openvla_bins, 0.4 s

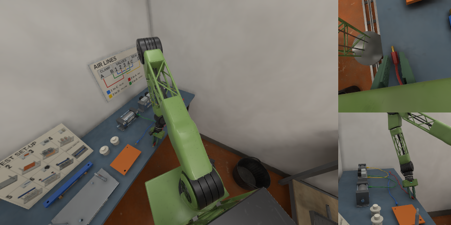R -123 268 945, -24 93 29, -89 -33 32, 24. Base. Head -23 47. Camera 877, 0 -69 -73

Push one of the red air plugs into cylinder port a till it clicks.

128 128 128 128 128 128 1 128 128 128 128 128
